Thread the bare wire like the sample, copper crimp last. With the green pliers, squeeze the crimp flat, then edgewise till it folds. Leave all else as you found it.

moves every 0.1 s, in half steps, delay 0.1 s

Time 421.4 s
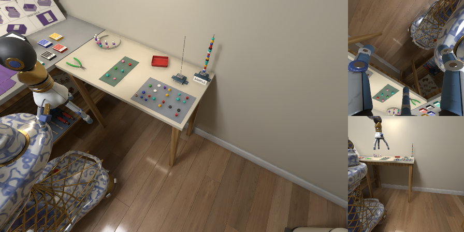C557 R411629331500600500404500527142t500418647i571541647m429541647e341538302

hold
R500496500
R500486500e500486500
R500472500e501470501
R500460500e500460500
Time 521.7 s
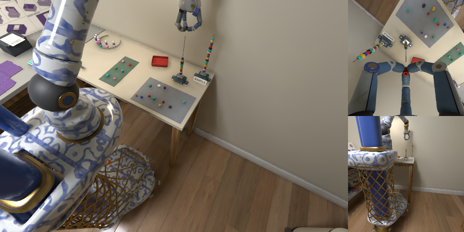C557 R517600425500600499405500531008t500488632i510506632m489506632e459527370

R500502500501500499500
hold
hold
R500510500
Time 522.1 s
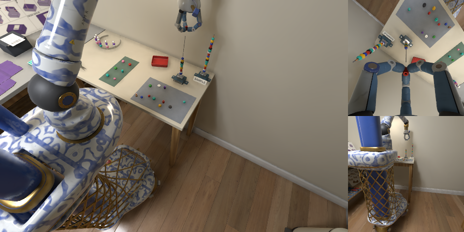C557 R517600425500600500405500531008t500488632i510506632m489506632e459526369

R500522500
R499528499
R500528500
R500526500
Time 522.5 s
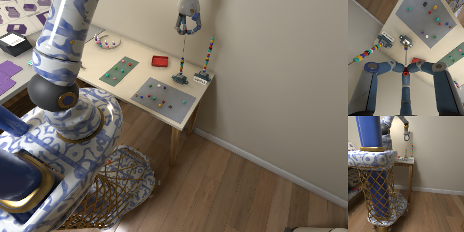C557 R517605425500600500405500531008t500488632i510506632m489506632e459527370

R501524499
R500514497
R500504500
hold
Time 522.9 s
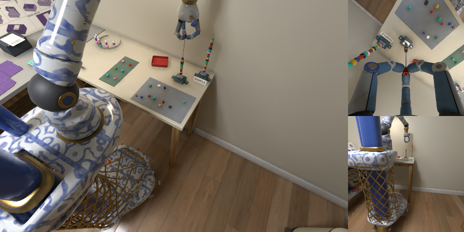C557 R517609425500600500405500531008t500488632i510506632m489506632e459528370

hold
R500498500t500504497i496497497m505497497
Rt500501499i499499499m502499499
R500498500t500499500i501500500m499500500
Rt500499500i501501500m499501500
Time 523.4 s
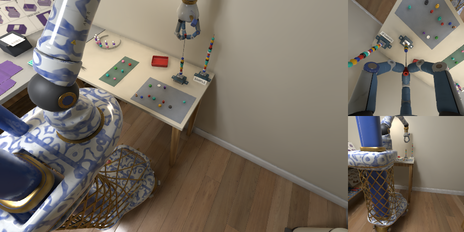C557 R517609425500600500405500531011t500487632i511506632m488507632e459528370

Rt500498500i501501500m498501500
Rt500498500i502501500m498501500
Rt500496500i503502500m497502500
R500490500
R499474499i503502500
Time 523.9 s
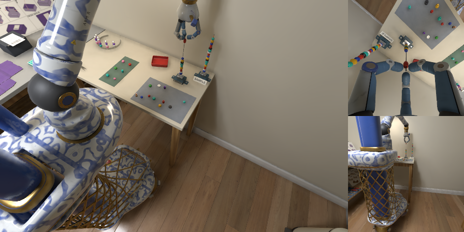C557 R517609425500600500405500531015t500484632i513507632m486508632e459528370

R496464493500504500500
R487464482499508501500m499500500
R479482476500510500500
R471518476500512500500
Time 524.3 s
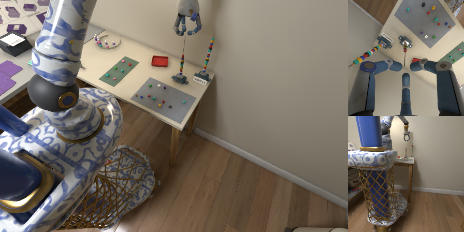C557 R516602423500600500406500534020t500482632i516509632m485509632e458525368

R470542479500514500500
R475546486500518500500
R476546490499524501500
R477552491499530501500
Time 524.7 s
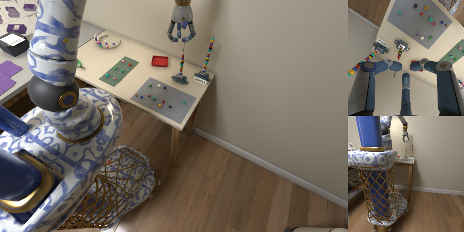C557 R509610418500600500411500547020t500482632i516509632m484509632e453521366

R477560491500532500500
R473568490500534500500
R469576491500536500500
R468584493500534500500e490514527
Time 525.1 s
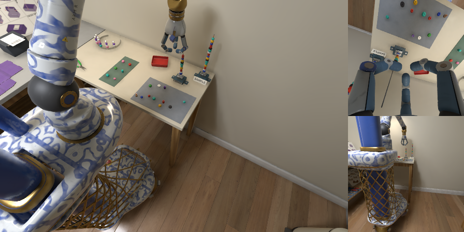C557 R504624416500600500426500567020t500482632i516509632m484509632e452523369

R468586490500534500500e493518530
R466588488501534499500e496522530
R468586490501534499500
R466586491500534500500
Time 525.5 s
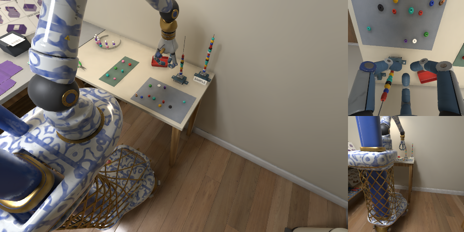C557 R496644414500600500446500584020t500482632i516509632m484509632e450527375

R466584491500534500500
R470578490500532500500
R476564493500526500500
R482548496500518500500
